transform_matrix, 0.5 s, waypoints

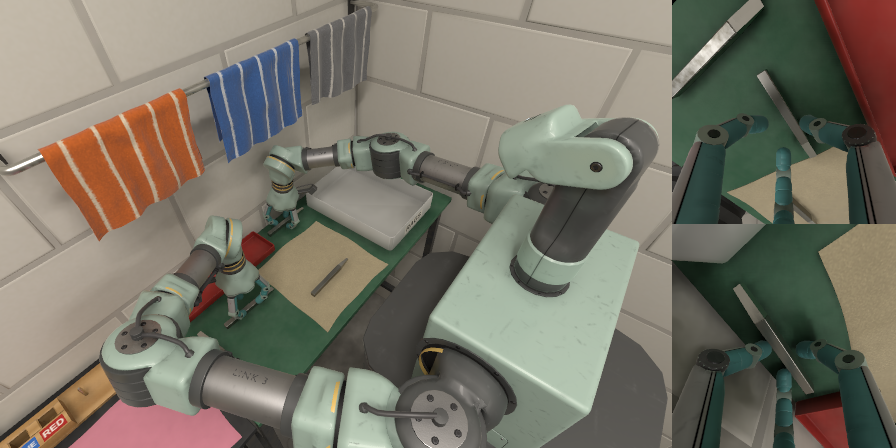R 684 -135 838, 16 0 -99, -46 88 -7, 32, tips 0 -24 146, 20 12 146, -21 12 146. L 534 140 867, 0 0 -100, 100 -7 0, 40, tips 0 28 146, 24 -14 146, -24 -14 146. Base. Camera 49 362 1625, 45 -53 -72, -78 -62 -3
right matrix: -0.871 -0.464 0.158 0.684 -0.470 0.883 0.004 -0.135 -0.141 -0.071 -0.987 0.838; gripper: 0.032; thumb: 0.000 -0.024 0.146; index: 0.020 0.012 0.146; middle: -0.021 0.012 0.146
left matrix: 0.068 0.998 0.002 0.534 0.998 -0.068 -0.001 0.140 -0.001 0.002 -1.000 0.867; gripper: 0.040; thumb: 0.000 0.028 0.146; index: 0.024 -0.014 0.146; middle: -0.024 -0.014 0.146
base: 0.000 0.000 0.000

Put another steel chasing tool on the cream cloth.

right matrix: -0.884 -0.468 0.011 0.672 -0.468 0.884 0.004 -0.135 -0.012 -0.001 -1.000 0.836; index: 0.021 0.012 0.146
left matrix: 0.068 0.998 0.002 0.534 0.998 -0.068 -0.001 0.140 -0.001 0.003 -1.000 0.867; gripper: 0.039; middle: -0.024 -0.015 0.146
